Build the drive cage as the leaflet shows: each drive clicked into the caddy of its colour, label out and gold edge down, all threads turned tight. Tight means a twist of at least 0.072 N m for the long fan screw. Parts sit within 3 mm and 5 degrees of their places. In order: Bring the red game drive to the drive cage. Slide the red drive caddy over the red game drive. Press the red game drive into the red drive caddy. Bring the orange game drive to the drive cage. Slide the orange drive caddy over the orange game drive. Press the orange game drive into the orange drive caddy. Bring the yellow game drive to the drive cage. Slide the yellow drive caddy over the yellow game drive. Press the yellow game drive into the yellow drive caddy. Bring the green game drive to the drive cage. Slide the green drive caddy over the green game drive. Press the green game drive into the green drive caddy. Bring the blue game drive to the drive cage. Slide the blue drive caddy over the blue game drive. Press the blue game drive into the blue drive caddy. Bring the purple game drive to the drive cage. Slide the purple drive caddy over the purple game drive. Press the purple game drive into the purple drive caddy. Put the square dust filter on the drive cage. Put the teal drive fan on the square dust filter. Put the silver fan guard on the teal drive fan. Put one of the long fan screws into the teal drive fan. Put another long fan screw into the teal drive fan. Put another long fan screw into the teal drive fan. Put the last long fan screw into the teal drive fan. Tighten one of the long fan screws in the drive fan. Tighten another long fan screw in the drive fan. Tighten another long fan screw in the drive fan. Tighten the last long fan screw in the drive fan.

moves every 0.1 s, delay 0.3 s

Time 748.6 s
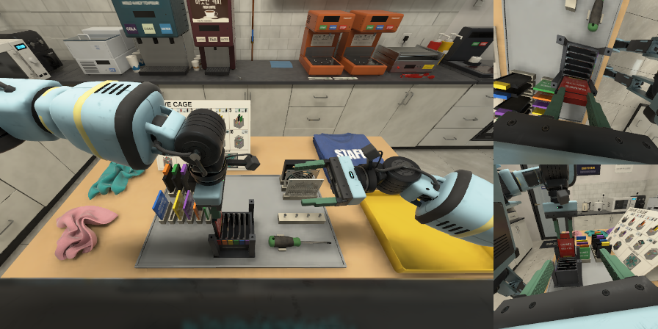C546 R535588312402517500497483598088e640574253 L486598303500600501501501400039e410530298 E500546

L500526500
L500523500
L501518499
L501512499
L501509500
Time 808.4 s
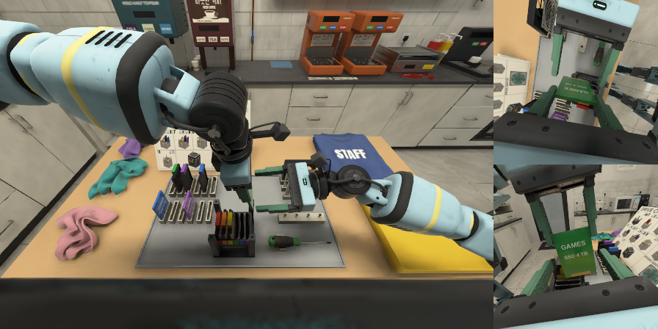C546 R509591309402517501498483598088e628581268 L504582310517597517503517401069e419514296 E500546

hold
hold
hold
R496501500499500500500
R492501500
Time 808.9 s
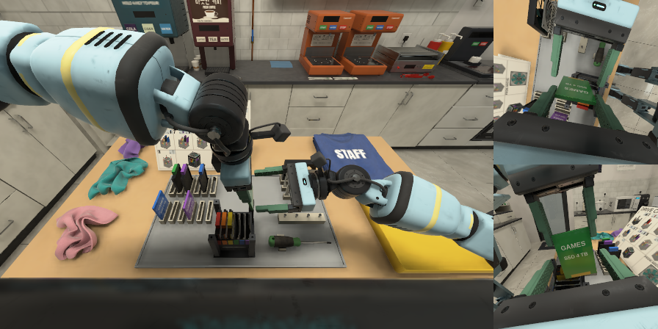C546 R509591309402517501498483598088e628581268 L504582310517597518503517402069e419514296 E500546

R491501501500499499500
R493502501
R496501500
R499500500 L500500500
hold
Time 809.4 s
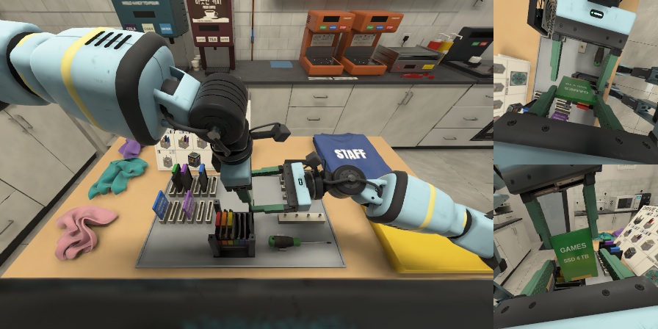C546 R506591309402518500497483599088e626581271 L504582310517597518502517402069e419514296 E500546

R500500500499500500472
hold
R500500500500500500500
hold
hold
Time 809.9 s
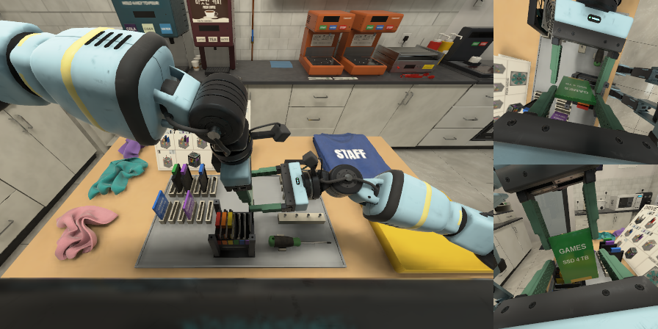C546 R505592309402518500497484599071e626581271 L504582310517597518502517402069e419514296 E500546

hold
L500500500500500500515
hold
hold
hold
L495499500
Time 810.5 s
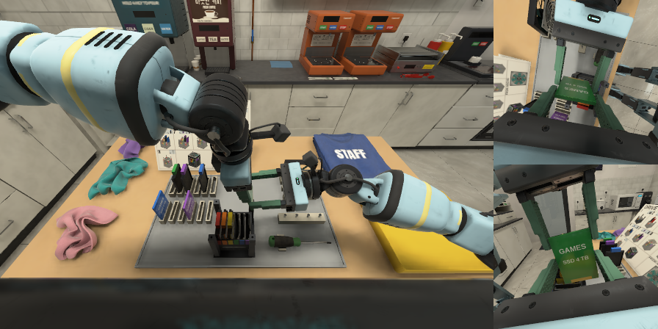C546 R505592309402518500497484599069e626581271 L504582310517597518502518402083e419514296 E500546

L485498500
L473499504499500500500
L463504512498500501500e468506490
L458509520497500503500e468509490
L459513527497500503500e473514492
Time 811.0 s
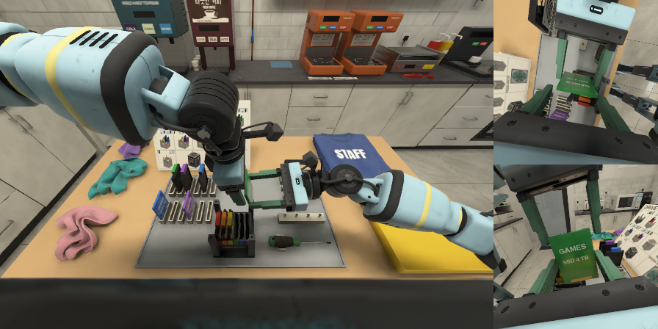C546 R505592309402518500497484599069e626581271 L495582311517597517502517401084e413515294 E500546

L460516531496500504474e478516494
L460516533496500504500e482515495
L460517533496500504500e485514496
L460517532497500504500
L460515532497500504500
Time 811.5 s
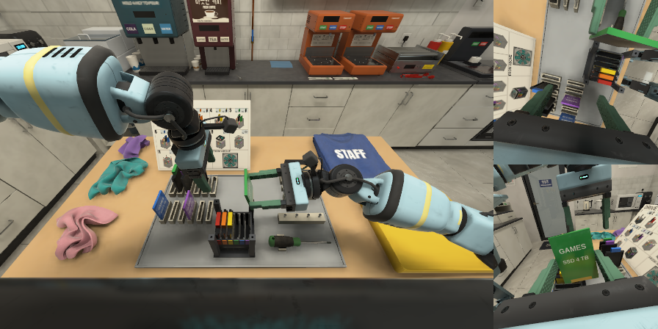C546 R505592309402518500497484599069e626581271 L472590327511599510501510400062e398522289 E500546

L460516532497500504500
L461517532497500504500
L461517532497500504500
L465518528497500503500
L473522522498500503500
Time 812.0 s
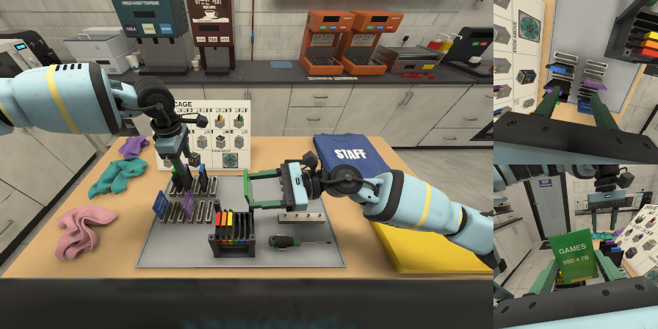C546 R505592309402518500497484599069e626581271 L451598343504600504501504400058e394530289 E500546

L483522514499500502500
L493518506e504506503
L498511502
hold
hold
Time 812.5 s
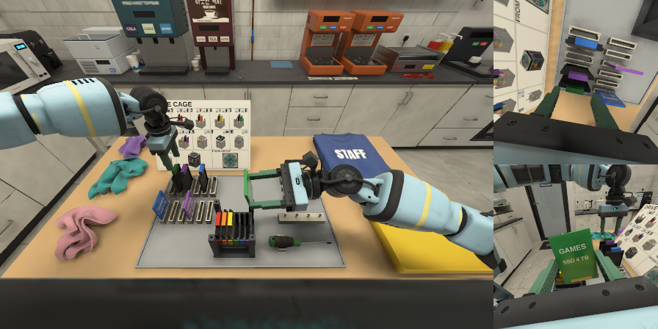C546 R505592309402518500497484599069e626581271 L438609353500600500500500400058e396537291 E500546

hold
hold
hold
L500509500500499500500
L500517500
L500519499500499499500
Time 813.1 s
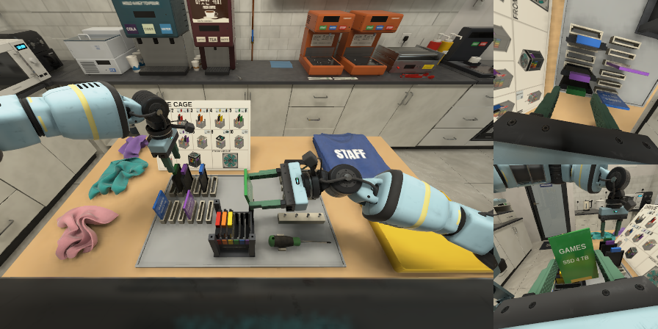C546 R505592309402518500497484599069e626581271 L438611353500600500500500400058e396537292 E500546

L499515499
L499508500
L500502500
hold
L500500500500500500472
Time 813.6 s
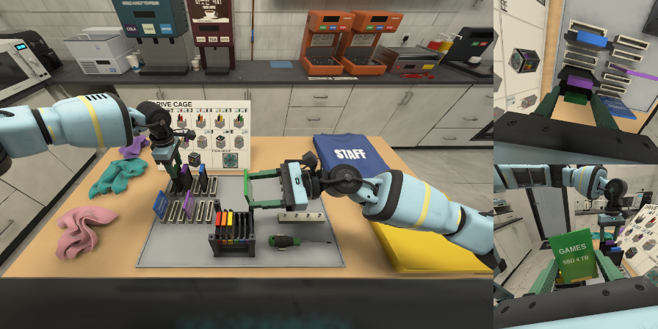C546 R505592309402518500497484599069e626581271 L438618353501600500502500400058e396541292 E500546

L500500500
hold
hold
hold
hold
